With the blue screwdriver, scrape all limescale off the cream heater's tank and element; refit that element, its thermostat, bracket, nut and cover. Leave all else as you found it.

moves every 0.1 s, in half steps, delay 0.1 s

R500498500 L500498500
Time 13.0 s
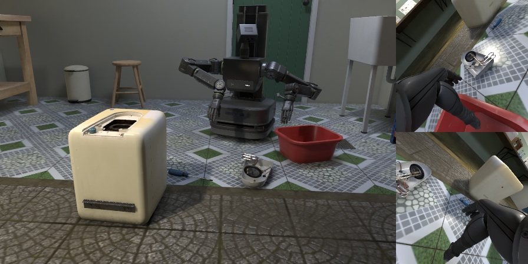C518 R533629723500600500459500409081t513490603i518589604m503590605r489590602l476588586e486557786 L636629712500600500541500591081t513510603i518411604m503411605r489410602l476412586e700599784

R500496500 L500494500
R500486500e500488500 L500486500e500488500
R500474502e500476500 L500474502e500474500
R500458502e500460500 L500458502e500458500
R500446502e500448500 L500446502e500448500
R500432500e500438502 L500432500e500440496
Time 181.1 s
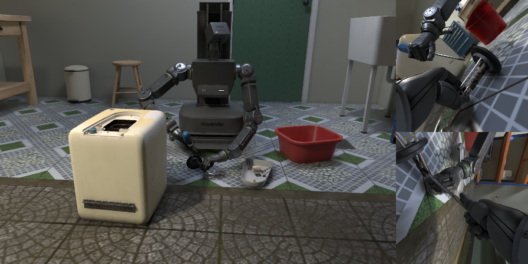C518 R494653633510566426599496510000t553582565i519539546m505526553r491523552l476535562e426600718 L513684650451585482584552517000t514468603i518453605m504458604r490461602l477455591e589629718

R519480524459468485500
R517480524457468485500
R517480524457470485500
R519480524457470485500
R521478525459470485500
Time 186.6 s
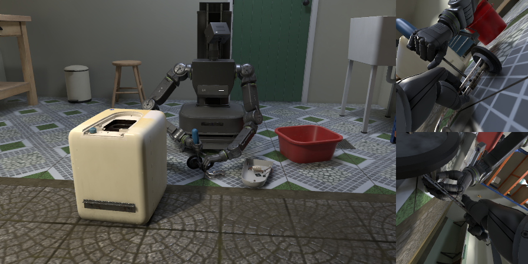C518 R505657640504522403600492503000t547584566i519537545m504524553r490523552l476535562e431616730 L513684651451585482584552517000t514468603i518453605m504458604r490460602l477455591e590629718

R497504522522496505500t504499501e488500519
R497504530531492510500t504498501
R496504536537490512500t500500499
R491506541543490515500t499500500
R486510537539494513500t497501499
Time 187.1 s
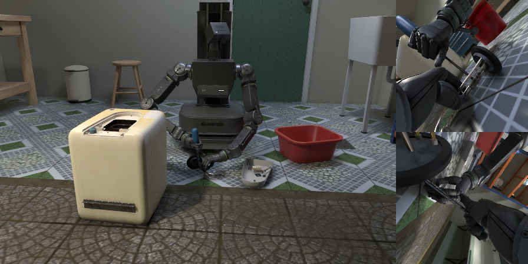C518 R504658644507534406600498506000t551582566i519538546m504524554r490523552l476535562e428613729 L514684651451585482584552517000t514468603i518453605m504458604r490460602l477455591e590629718

R490508519520500502500t496501500e483452470
R500500496499504492500e504522515
R512492479478508481500t497501499e530584556
R514492467466512478500e550612574
R510492463463516476500e554594555
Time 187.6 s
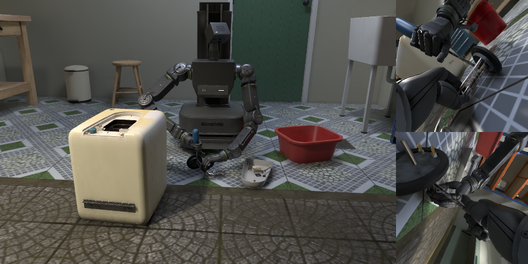C518 R504658645507536407600498507000t546583566i519537545m504524553r490523552l476535562e425607725 L514684651451585482584552517000t514468603i518453605m504458604r490460602l477455591e590629718

R507496471466516478500
R505498489483510486500t501500501
R501500506504502496500t502499501e503508510
R497502522522496505500t504498501e481486504
R495504530533492510500t505498501e463448476
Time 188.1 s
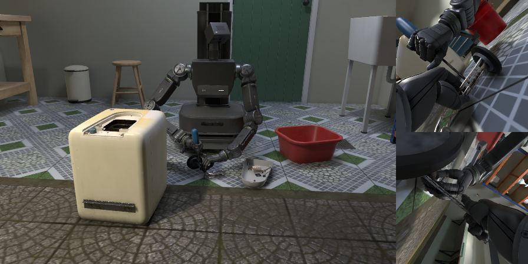C518 R504657641504523403600493503000t547583566i519538545m504524553r490523552l476535562e432618731 L514684651451585482584552517000t514468603i518453605m504458604r490460602l477455591e590629718

R493506540541490513500t501500500e452410444
R489508541545488515500t498501500e454384424
R488508531533494510500e470412444
R492504513514500502500t497501499e488464479
R503498492493506489500e509534523
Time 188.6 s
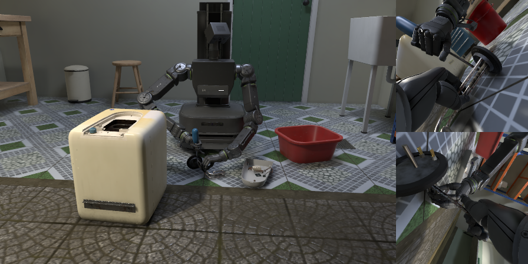C518 R503659647507542410600502508000t548583566i519538546m504524554r490523552l476535562e425604723 L514684651451585482584552517000t514468603i518453605m504458604r490460602l477455591e590629718

R515492478476510481500t498501499e532586556
R514492467464514478500e551606566
R512492463460516477500e557590549
R509496473470514480500e545558527
R508498487482508486500e529532511
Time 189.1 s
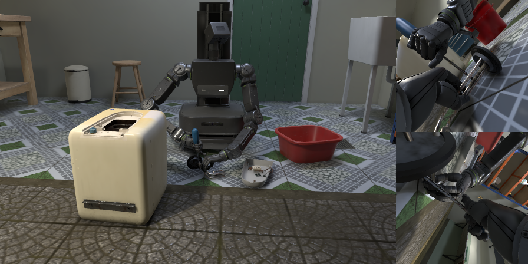C518 R505657641505525403600494503000t546584565i519537544m504524553r490523552l476535562e430615729 L514684651451585482584552517000t514468603i518453605m504458604r490460602l477455591e590629718

R507498495t503499501
Rt505498501
Rt507497502
Rt506497501
hold
hold
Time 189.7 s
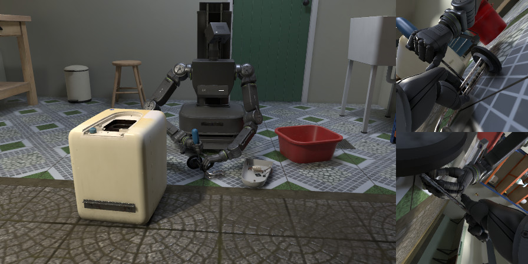C518 R505657640504519402600491503000t549583566i519537544m504524553r490523552l476535563e433618731 L514684651451585482584552517000t514468603i518453605m504458604r490460602l477455591e590629718

R502500504504502496500
R499502508510500499500
R498502516518498504500e492504519
R495502526525494507500e471470493
R494504532533492510500e456434463
R491506539541490515500e449396434
